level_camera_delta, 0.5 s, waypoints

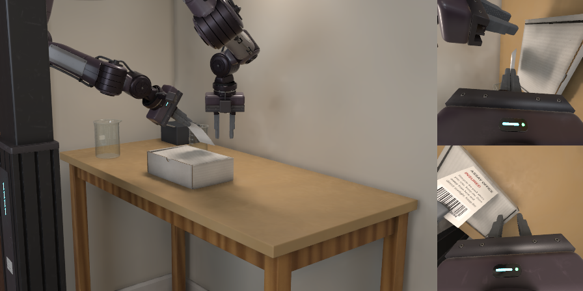R 18 309 1602, 0 99 14, 100 0 3, 30. L -93 279 1636, 63 58 52, -45 82 -37, 0. Base. Camera 450, 0 21 98, 100 0 0

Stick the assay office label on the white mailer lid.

R499500501500500500500 L493528496500499499500 B500500500
